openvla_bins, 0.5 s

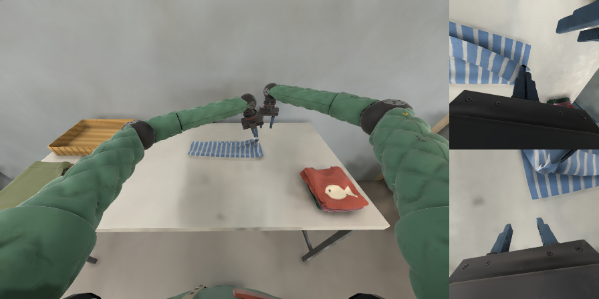R 261 -147 946, -1 87 50, -100 -3 3, 51. L 181 -86 870, 33 69 65, 94 -24 -23, 2. Base. Head 0 42. Camera 1431, 0 -73 -68

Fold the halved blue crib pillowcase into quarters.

116 144 124 132 129 127 114 123 145 78 149 106 145 0 128 128 128 128 128
